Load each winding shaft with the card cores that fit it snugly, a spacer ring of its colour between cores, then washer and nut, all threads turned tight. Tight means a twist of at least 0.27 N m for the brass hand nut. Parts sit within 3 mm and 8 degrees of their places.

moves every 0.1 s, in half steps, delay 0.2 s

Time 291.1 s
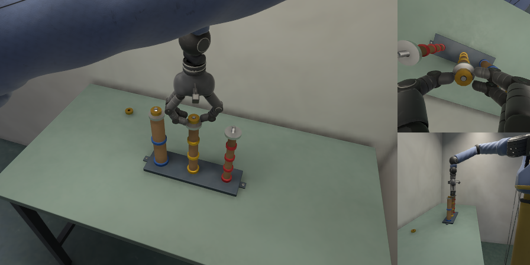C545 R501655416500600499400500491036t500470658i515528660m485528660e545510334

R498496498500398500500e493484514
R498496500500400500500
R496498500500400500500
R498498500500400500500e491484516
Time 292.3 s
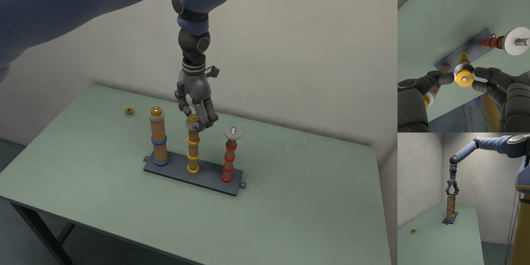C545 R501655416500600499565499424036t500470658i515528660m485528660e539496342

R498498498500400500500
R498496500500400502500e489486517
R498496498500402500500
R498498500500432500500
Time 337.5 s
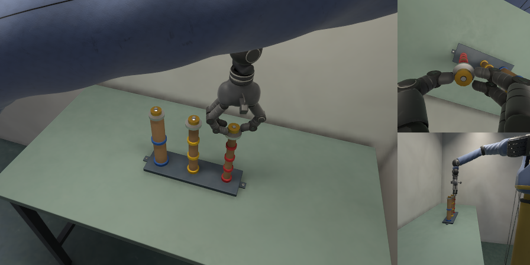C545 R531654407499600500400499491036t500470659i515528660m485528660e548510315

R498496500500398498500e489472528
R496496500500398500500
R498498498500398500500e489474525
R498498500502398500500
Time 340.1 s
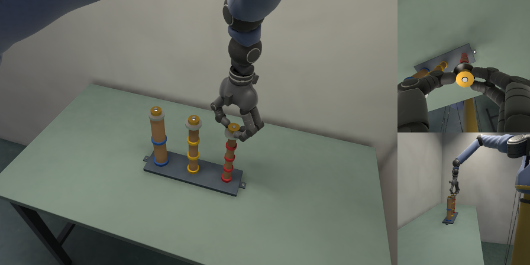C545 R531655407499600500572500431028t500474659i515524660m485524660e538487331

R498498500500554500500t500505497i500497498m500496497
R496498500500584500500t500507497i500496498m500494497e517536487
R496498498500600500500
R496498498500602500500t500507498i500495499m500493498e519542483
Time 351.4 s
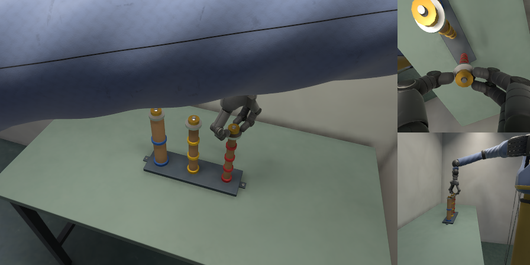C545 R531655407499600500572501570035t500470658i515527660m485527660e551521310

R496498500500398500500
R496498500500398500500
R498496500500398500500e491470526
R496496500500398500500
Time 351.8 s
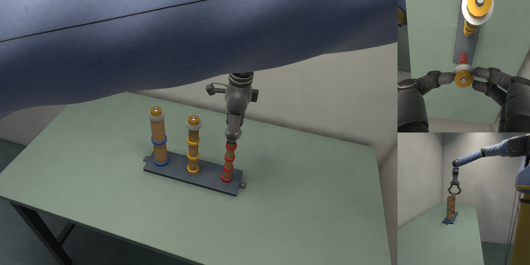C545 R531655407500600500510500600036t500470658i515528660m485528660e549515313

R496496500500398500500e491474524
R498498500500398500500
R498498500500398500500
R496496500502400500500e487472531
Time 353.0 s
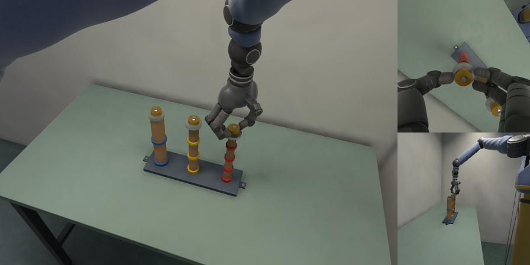C545 R531655407499600500414499449036t500470658i515528660m485529660e541492327

R498496498502394500500e482476535
R498498498502394500500
R498496498502394498500e482480535
R498496500500394498500
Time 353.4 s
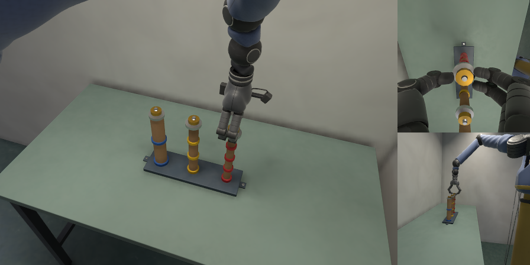C545 R530655407499600499472499404036t500470658i515528660m485529660e537486333

R498496500500424500500
R498498500500466500500
hold
hold
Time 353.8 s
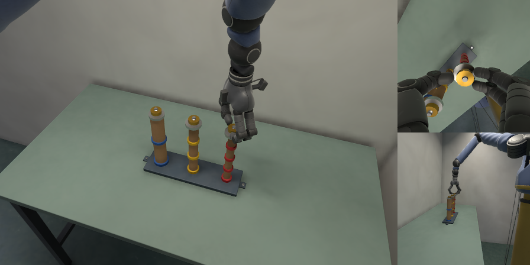C545 R531655407500600499539500408036t500470658i515528660m485529660e532480339

R498498498t500502500i500498500m500498500
R498498496500504500500t500505500i500495500m500495500
R498498496500508500500m500495500
R500498498500510500500t500504500i500495500m500495500e508516500
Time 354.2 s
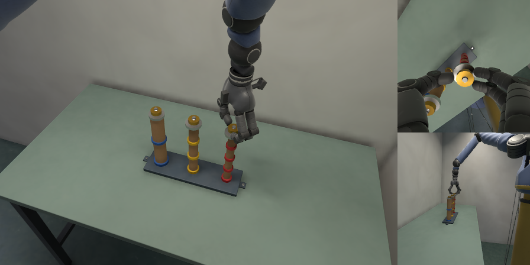C545 R531655407500600500542500409036t500470658i515528660m485528660e532479339

R500498500500516500500t500498500i500495500m500495500
R498498498500526500500i500495500m500495500
R498498498500554500500t500500499i500499499m500499499
R498498500500584500500t500504498i500498498m500497498e521534483
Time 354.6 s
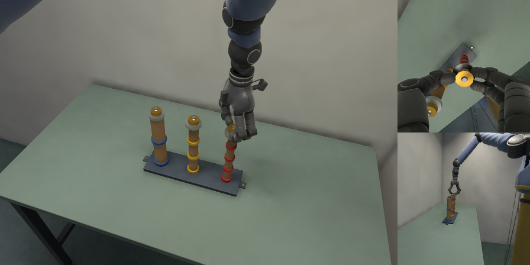C545 R531656407500600500535500406027t500474659i515523660m485523661e533481338

R498498500500600500500t500507497i500497497m500496497
R498498498500602500500i500496498
R496496498500602500500t500507498i500494498m500493498e521538483
R496496498500602500500
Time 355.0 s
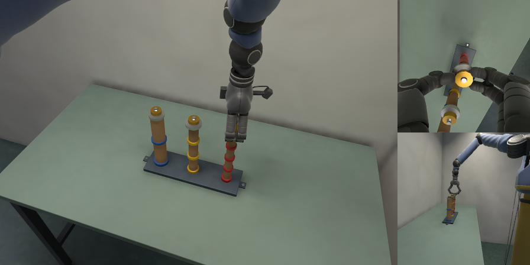C545 R531656406499600500484500401025t500474657i515521659m485522660e536485333

R496496500500602500500e523544479
R496498500500602500500
R496498500500602500500
R498498500498602500500e518540489
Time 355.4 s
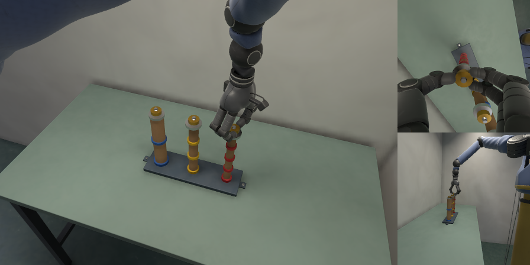C545 R531656406499600500422500437023t500474658i515519659m485520660e540491327

R496498500498602500500
R496498500500602500500e517544483
R498498498500602500500
R498498498500602500500
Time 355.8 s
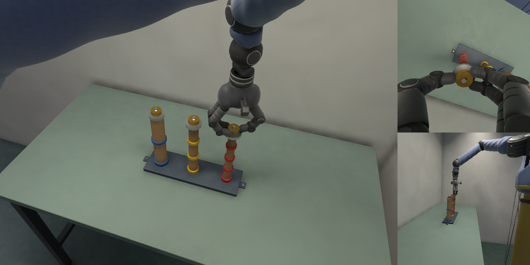C545 R531656406499600500400499506023t500475658i515520659m485520660e544498322

R498498498498602500500e514542491
R496498500500602500500
R498498500500602500500
R498498498500604500500e512544489
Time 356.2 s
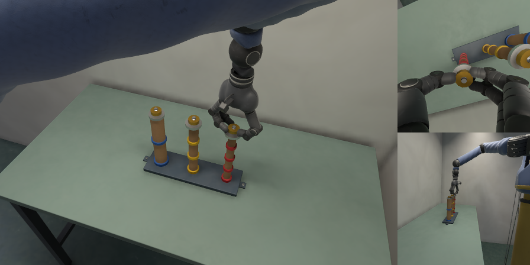C545 R531656406500600500430500571023t500475658i515520659m485520660e547506317

R498498498500604500500
R498498498500602500500
R498498498498602500500e510540494
R498498498500602500500
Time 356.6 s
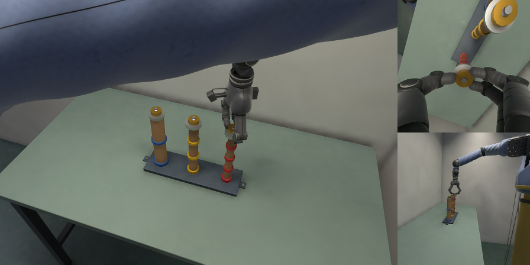C545 R531656406500600500496500600023t500475658i515520659m485521660e549514313

R498498498500602500500
R498498498500600500500e506540498
R498498498500570500500
R498498498500530500500
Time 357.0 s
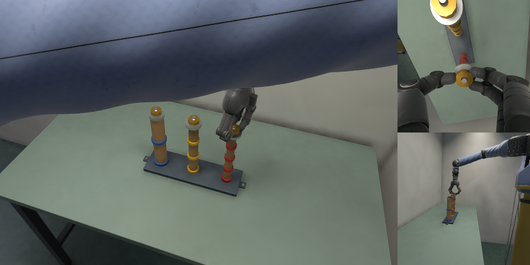C545 R531656407500600500564500577023t500475658i515520660m485521660e550520310

hold
hold
R498496500500498500500t500504499i500496499m500496499
R496494502500496500500t500501500i500499500m500499500
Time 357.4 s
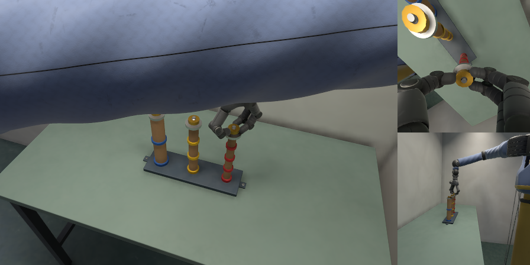C545 R531656407500600500584500554023t500475658i515520659m485521660e551524309

R496494502500492500500t500499500i500501500m500501500
R496496502500488500500t500498499i500503499m500502499
R496496500500482500500t500496499i500504499m500504499
R496496500502470500500t500495500i500506500m500507500
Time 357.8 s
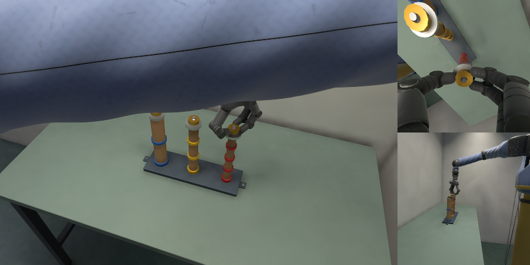C545 R531655407500600500582501557025t500474659i515521660m485522661e551523309

R496496502502442500500m500507500e498490510
R498498500500416498500t500499501i500504501
R498498500500400498500t500501500m500501499e493472526
R496498500500398500500i500501500m500499500
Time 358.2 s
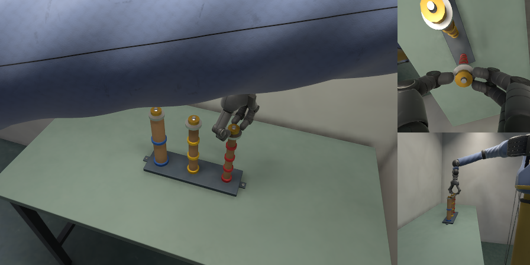C545 R530655407499600500561500579036t500469658i515527660m485528660e551521310

R496496500500398500500t500501500m500499500e493474522
R498496500500398500500
R496496500500398500500
R496496500500398498500e491472526
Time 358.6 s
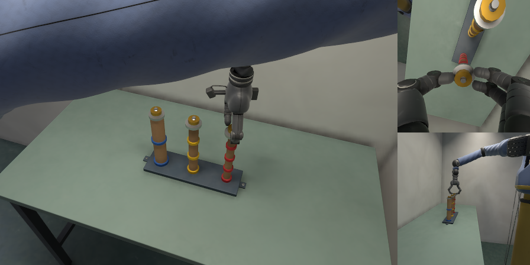C545 R531655407500600500493500600036t500470658i515528660m485528660e549514313

R496498500500398498500
R498498502500398500500
R498496500500398500500e489470527
R498496500500398500500
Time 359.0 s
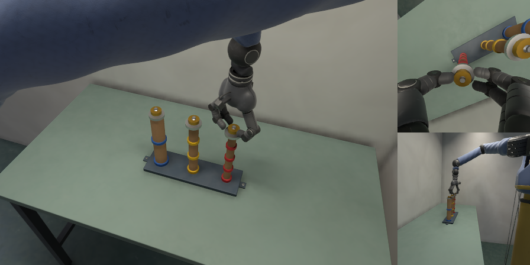C545 R530655407500600500428500569036t500470659i515528660m485528660e547507317

R496496500500398500500e487474531
R496498500500396498500
R496498500500398498500e487474531
R498496500500398500500
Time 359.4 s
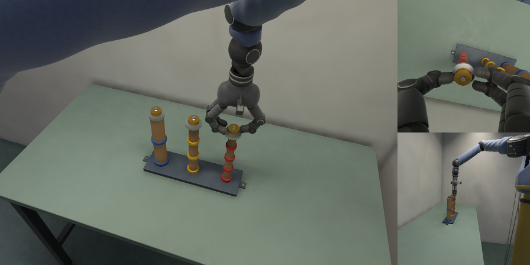C545 R531655407500600500400500502036t500470659i515528660m485528660e544499322

R498496500500398500500
R498498500500398500500e485478533
R496498500500398500500
R498496500500398500500
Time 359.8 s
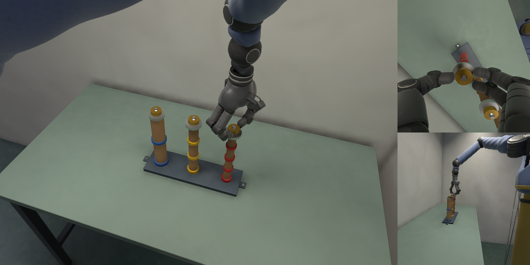C545 R531655407500600499425500434036t500470659i515528660m485528660e541492328

R498496498502398500500e482476535
R498496500502398500500
R498496500500398498500e484484535
R498498498500398498500
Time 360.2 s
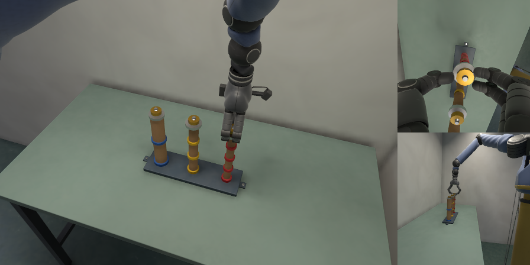C545 R530655407499600500488500401036t500470659i515528660m485528660e537485333

R496498500500400500500
R498496500500430500500
R496496500500470500500
R498498498
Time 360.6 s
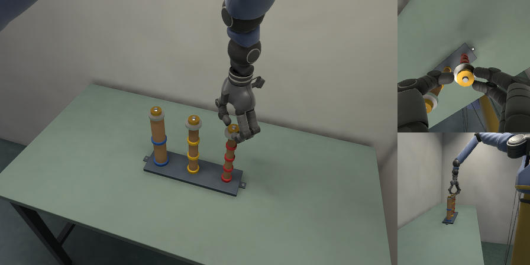C545 R530655407500600500556500417036t500470659i515528660m485528660e532480340

R498498498
Rt500502500i500498500m500498500
R498498498t500505500i500495500m500495500
R498498494500504500500
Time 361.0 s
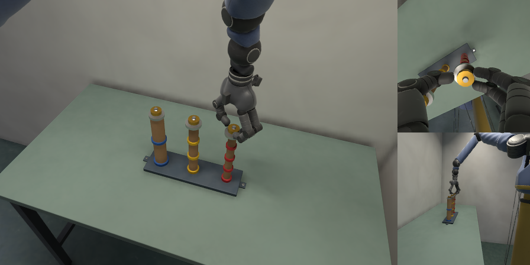C545 R530655407500600500561500421036t500470659i515528660m485528660e531478341

R498498494500506500500t500504500i500495500m500495500
R498498498500510500500t500503500i500495500m500495500
R498498498500514500500t500498500i500501500m500495500
R498498498500522500500t500499500i500499500m500499500
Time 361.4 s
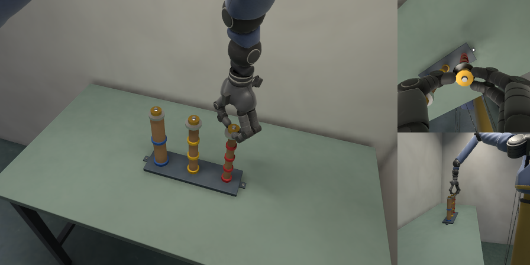C545 R531655406500600500558500419026t500474659i515523660m485523660e531478340

R498498498500550500500t500501499i500498499m500499499e518526489
R498498500500582500500t500505497i500495498m500498498
R498498500500600500500m500497498e525540477
R498498498500604500500t500505497m500496498
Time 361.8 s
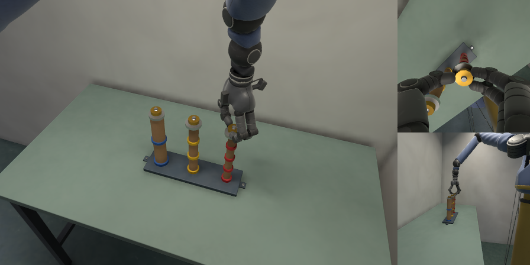C545 R531655406499600500534500406026t500474659i515522660m485521660e533480338

R498498498500604500500t500506497i500495498
R498496498500604500500t500506498e523540479
R498496498500604500500t500507497i500494498m500495498
R498498498500604500500e523544479
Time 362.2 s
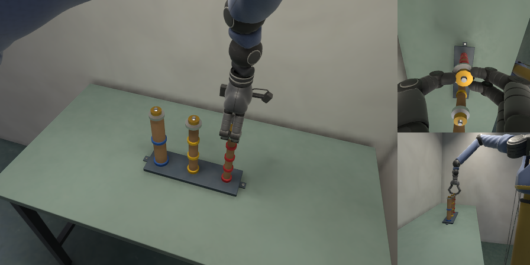C545 R531656407499600500462500407024t500475658i515521659m485520659e537486332

R496498496498604500500t500508497
R496498498498606500500m500496499
R496498498500606500500e517542485
R496498496500604500500
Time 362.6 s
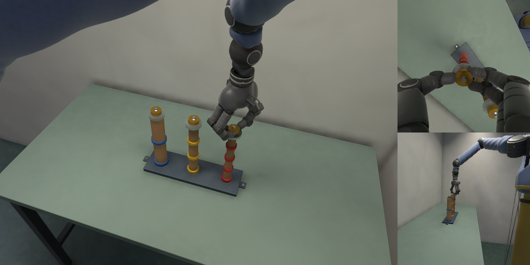C545 R531656407499600500409499458023t500475658i515521659m485519659e541493326

R496498496500604500500e517546483
R496498496498604500500
R496498496500604500500e515546487
R496498496500604500500
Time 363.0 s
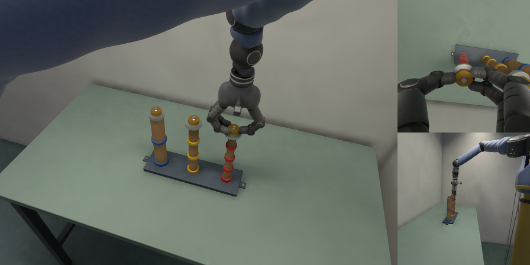C545 R531656407499600500405499532023t500475658i515521660m485520660e545500320

R494498496500604500500e513546487
R494498498498604500500
R494498498498604500500e512544491
R494498498500604498500
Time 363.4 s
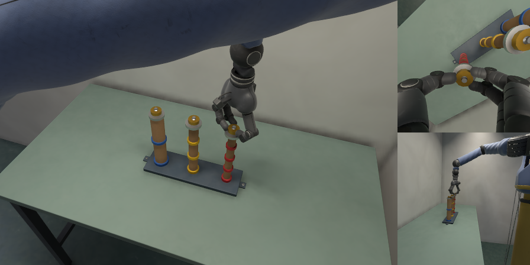C545 R531656406499600500452499588023t500476658i515521660m485520660e548508315

R496500498500606498500
R496500498500604500500e508544498
R496498498500604500500
R496500500500604500500e508546496
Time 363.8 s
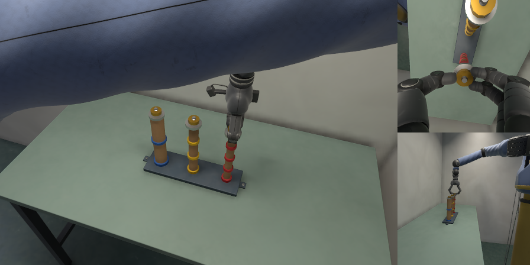C545 R531656406499600500525500597023t500476658i515522660m485520660e549515312

R496500498498604500500
R496498498498578500500
R498498500500538500500
R498498498500510500500
